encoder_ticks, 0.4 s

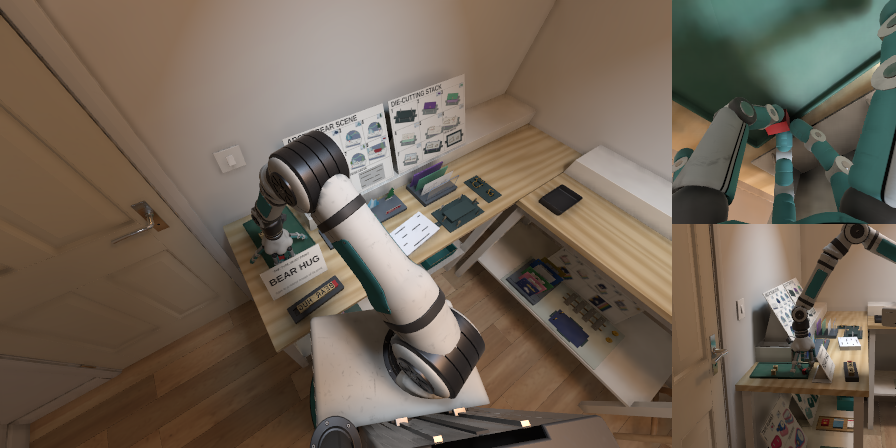R joints -37 51 99 2 34 -166, 470 317 847, -7 -3 -100, -93 -36 8, 12, tips 0 -14 146, 107 -35 133, 9 11 145, -8 12 146, -107 -35 134. Torso joints 768. Base. Camera 13 180 1703, 56 -8 -83, -13 -99 0
1626,2625,3175,2072,2439,161,12,0,-14,146,107,-35,133,9,11,145,-8,12,146,-107,-35,134,768,0,0,2048

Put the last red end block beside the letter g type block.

1626,2620,3175,2072,2444,162,0,0,-12,144,104,-34,137,7,10,144,-7,10,145,-102,-33,138,768,0,0,2048
